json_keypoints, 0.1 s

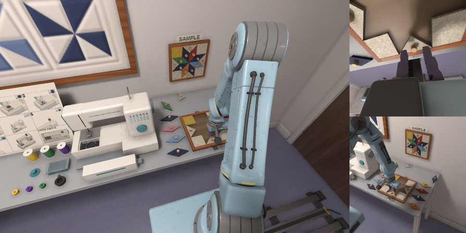R 428 -138 59, 2 0 -100, -6 -100 0, 28. Camera 16 164 717, 65 -18 -74, -27 -96 0
{"arm": {"points": [425.9, -138.1, 178.7, 429.4, -114.4, 58.7, 426.3, -161.8, 58.7]}}

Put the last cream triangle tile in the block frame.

{"arm": {"points": [461.6, -131.4, 178.4, 470.5, -108.0, 58.7, 467.9, -155.4, 58.7]}}
